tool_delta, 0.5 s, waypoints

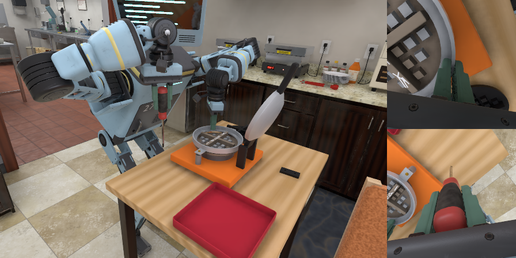R -84 245 686, 1 100 0, -94 1 -35, 29. L 104 416 923, 0 100 0, -12 0 99, 4. Base. Camera 520, 2 42 91, 100 -5 0

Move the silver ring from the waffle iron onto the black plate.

R500500499500500499471 L499513459501500488496 B500500500
